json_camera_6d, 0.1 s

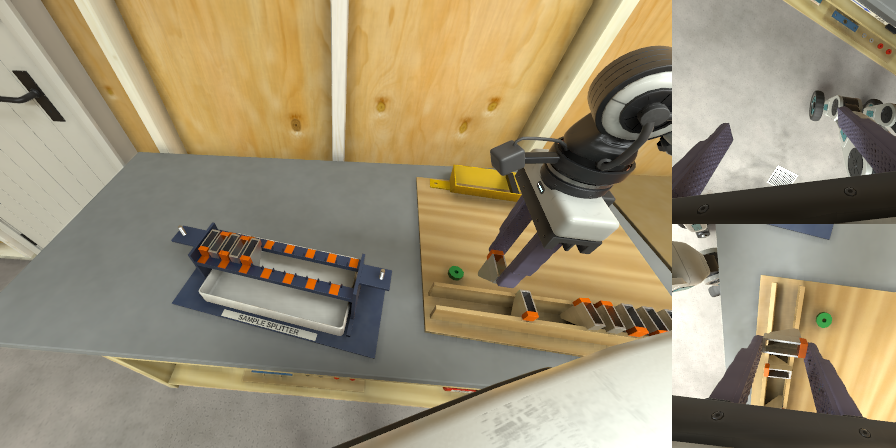R 263 61 424, 1 67 75, 18 -74 65, 51. L -462 282 158, 0 67 75, 83 -42 37, 128. Base. Head -17 48. Camera 540, 0 -66 -75
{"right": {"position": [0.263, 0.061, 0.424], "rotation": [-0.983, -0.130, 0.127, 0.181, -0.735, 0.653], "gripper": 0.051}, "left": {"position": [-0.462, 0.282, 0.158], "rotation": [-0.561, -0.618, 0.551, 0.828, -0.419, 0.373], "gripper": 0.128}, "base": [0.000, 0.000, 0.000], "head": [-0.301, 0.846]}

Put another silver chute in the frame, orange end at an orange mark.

{"right": {"position": [0.210, 0.051, 0.427], "rotation": [-0.982, -0.142, 0.126, 0.190, -0.733, 0.653], "gripper": 0.041}, "left": {"position": [-0.462, 0.282, 0.158], "rotation": [-0.561, -0.618, 0.551, 0.828, -0.419, 0.372], "gripper": 0.128}, "base": [0.000, 0.000, 0.000], "head": [-0.299, 0.846]}
